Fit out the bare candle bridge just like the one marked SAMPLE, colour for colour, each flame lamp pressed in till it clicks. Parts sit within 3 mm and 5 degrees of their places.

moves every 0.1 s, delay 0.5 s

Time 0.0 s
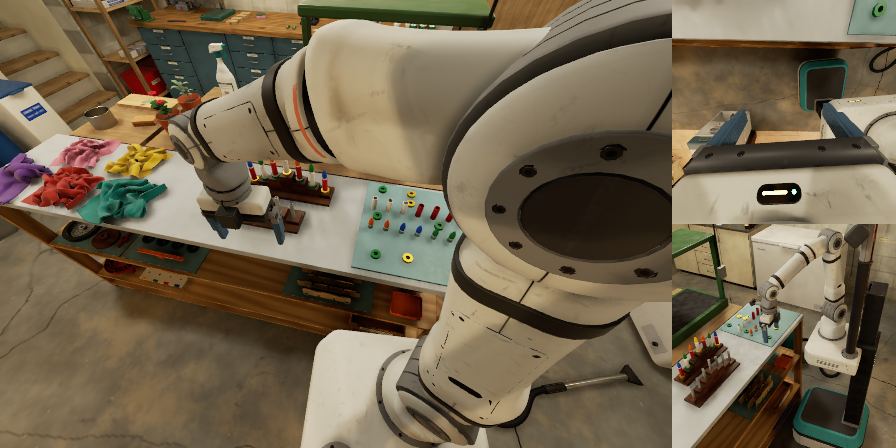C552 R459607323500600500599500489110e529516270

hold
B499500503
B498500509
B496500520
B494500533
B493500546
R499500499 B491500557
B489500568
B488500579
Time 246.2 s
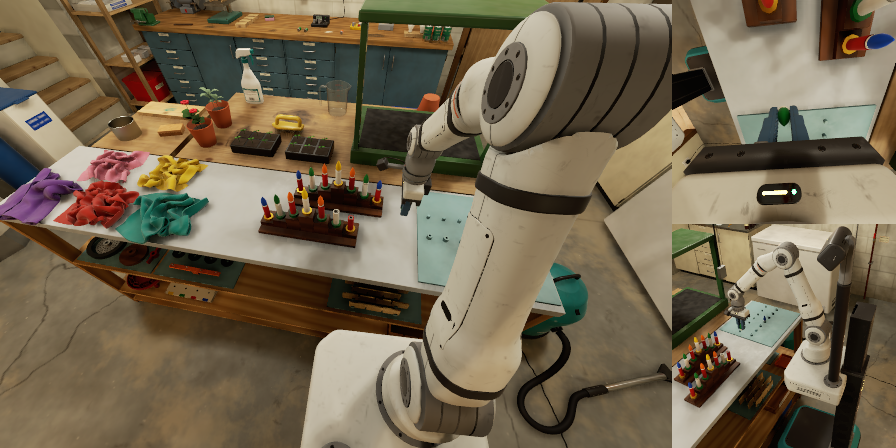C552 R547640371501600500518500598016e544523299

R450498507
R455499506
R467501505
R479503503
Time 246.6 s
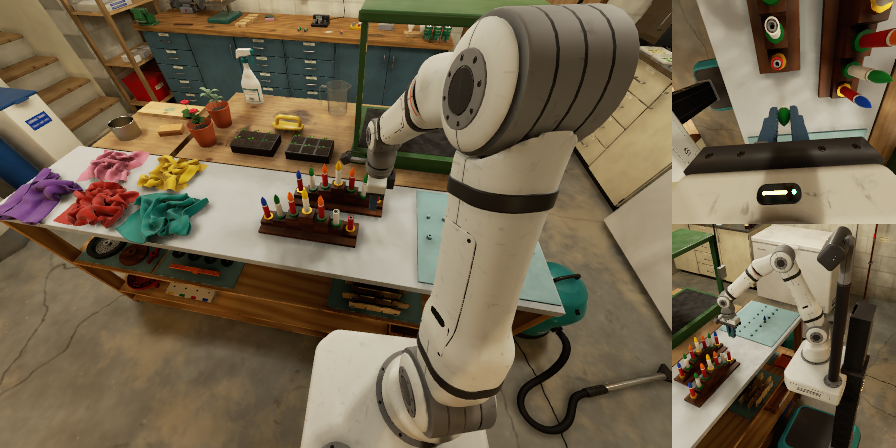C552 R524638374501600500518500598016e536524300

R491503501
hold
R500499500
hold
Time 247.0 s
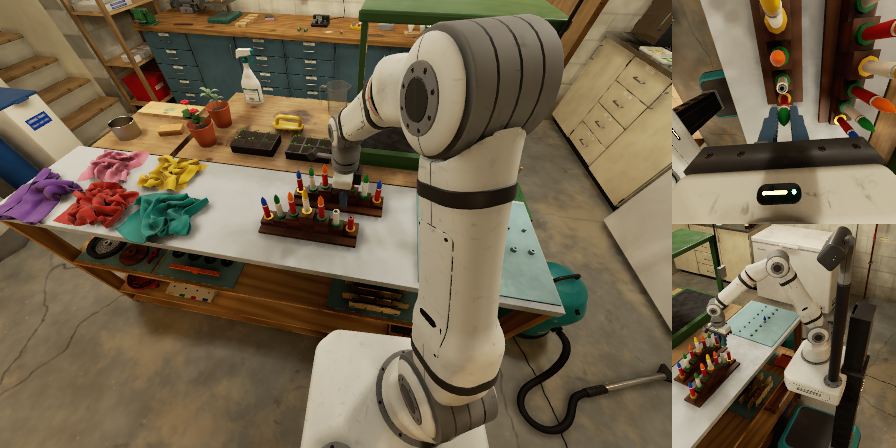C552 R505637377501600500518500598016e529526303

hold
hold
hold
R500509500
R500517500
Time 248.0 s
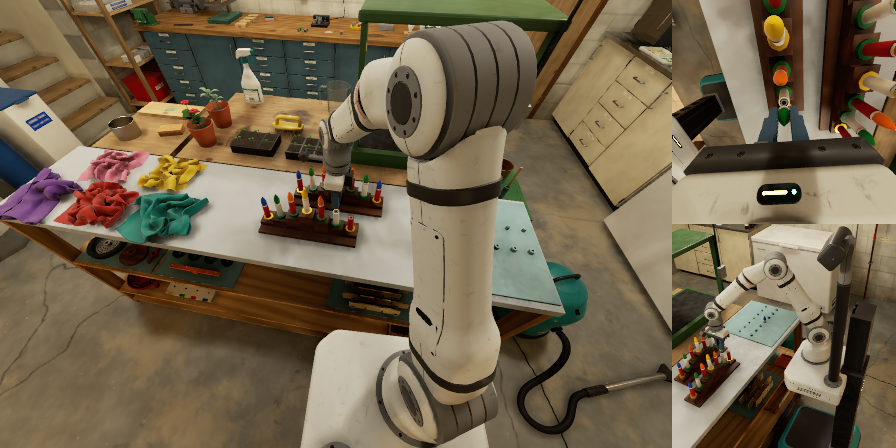C552 R502642377500600500518500598016e527528306

R500510500
R500509500
hold
R500501500
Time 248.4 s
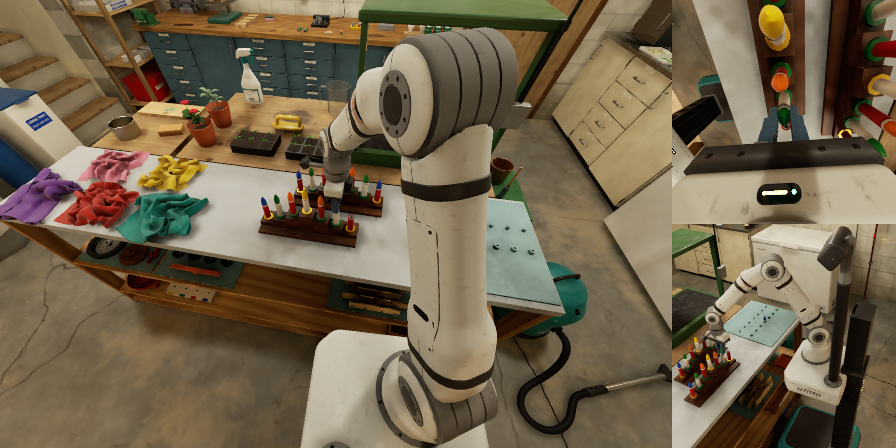C552 R502646377500600500518500598016e526529308

R500498500
hold
hold
hold
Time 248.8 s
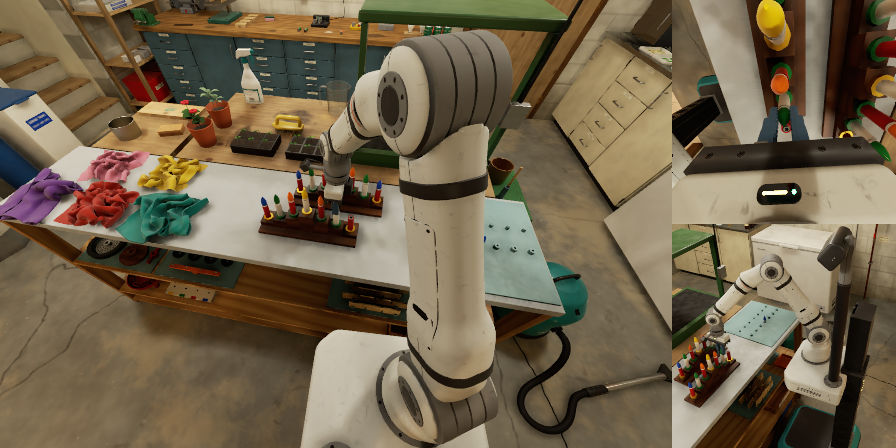C552 R502647377500600500518500598016e526529309

hold
hold
R500500500
hold
hold
hold
R500500500500500500516
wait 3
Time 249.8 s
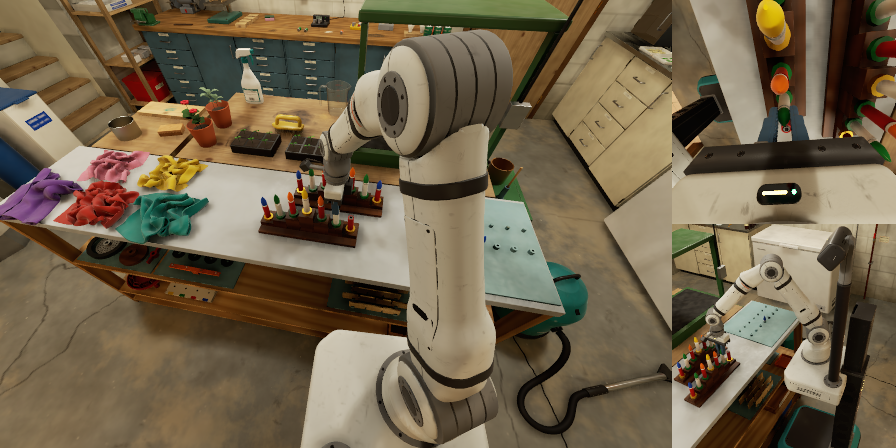C552 R502647377500600500518500598016e526529309

hold
hold
hold
hold
R500488500
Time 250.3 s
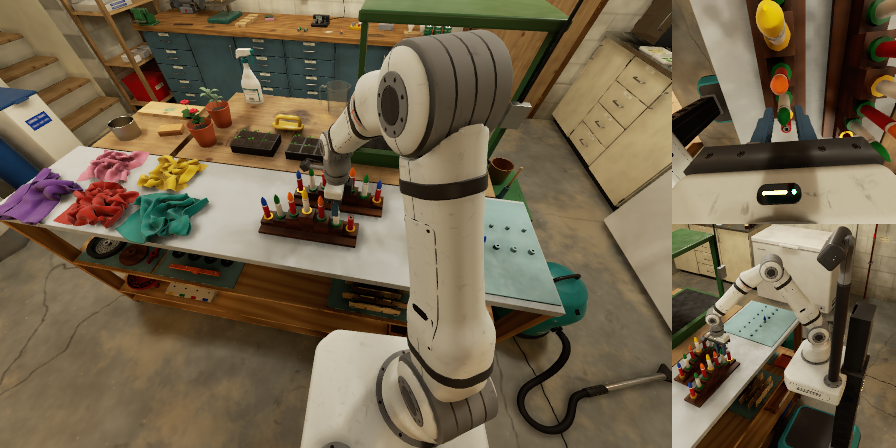C552 R502647377500600500518500598032e526529309

R502477500
R511469499
R522470497
R536481496
R548496494
R553505494
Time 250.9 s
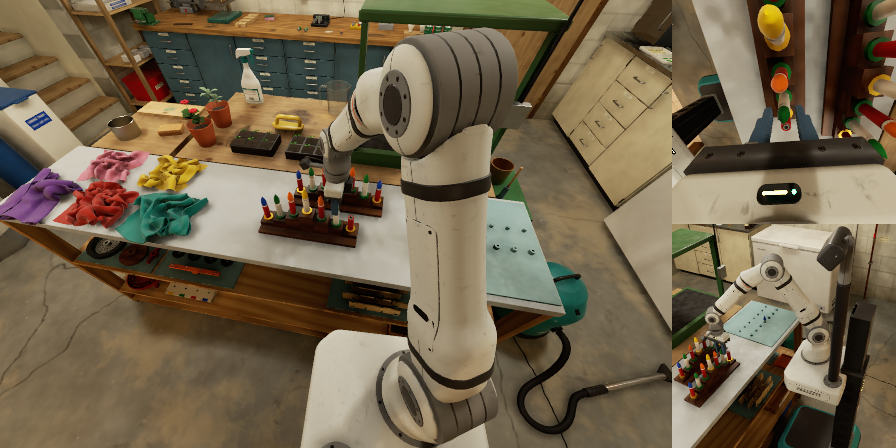C552 R503642377500600500518500598032e527528306

R554507494
R553508494
R553508494
R553509494
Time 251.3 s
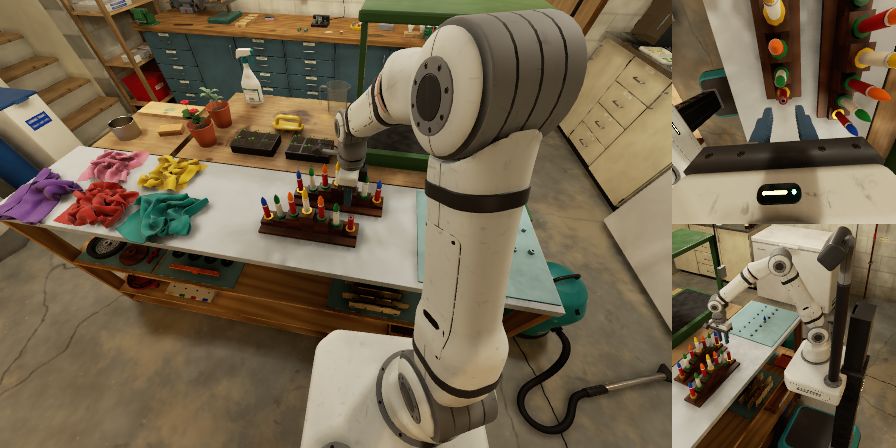C552 R517634375500600500518500598032e534524300

R553510494
R553511494
R553511494
R553512494
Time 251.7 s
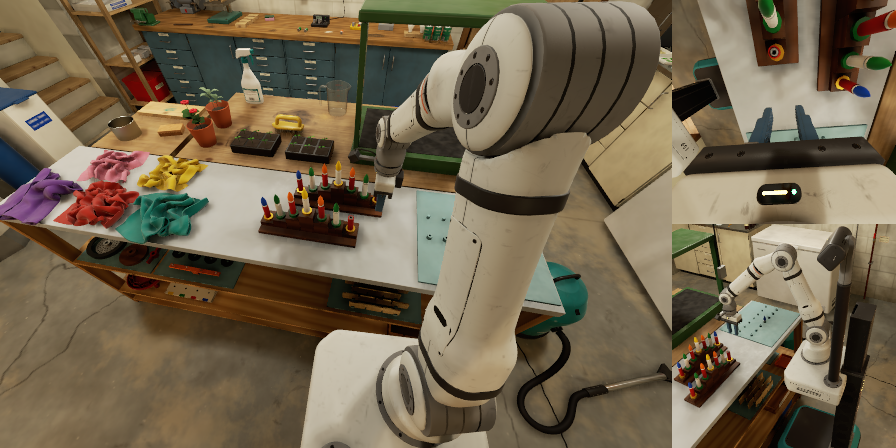C552 R540638373499600500518500598032e542523299

R553513494
R553513495
R553513494
R552513494
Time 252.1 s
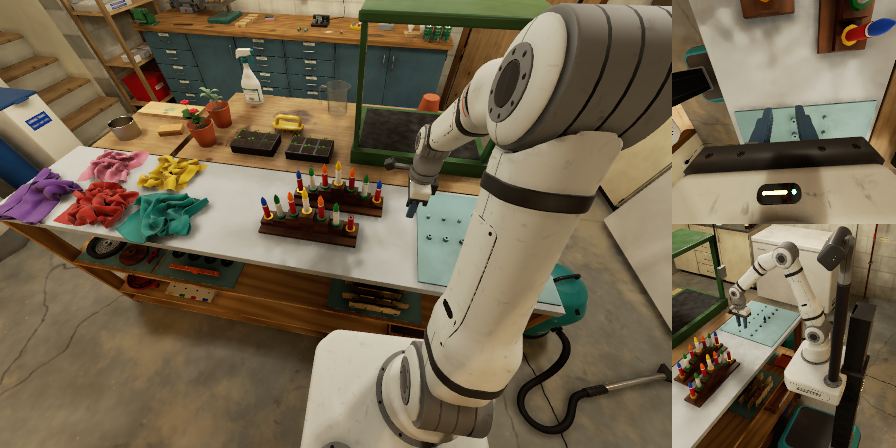C552 R563642370499600500518500598032e551523300

R552513494
R552514495
R551515495
R548516495
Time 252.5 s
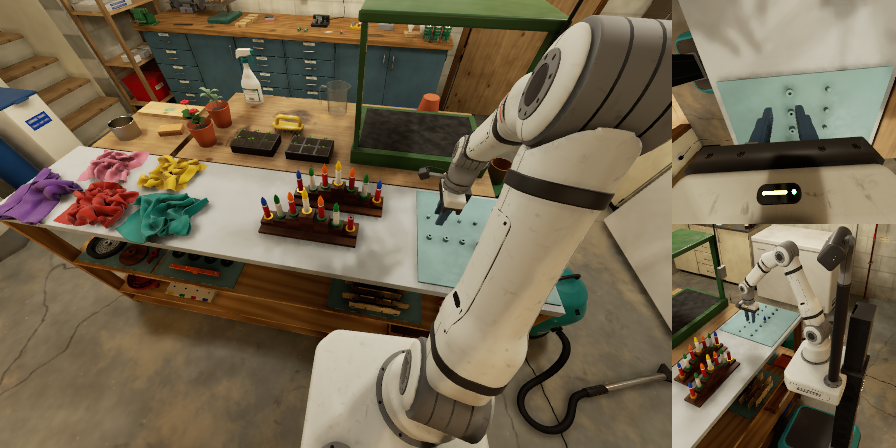C552 R585648368499600500518500598032e561526304

R543515495
R530513496
R518510498
R507505499
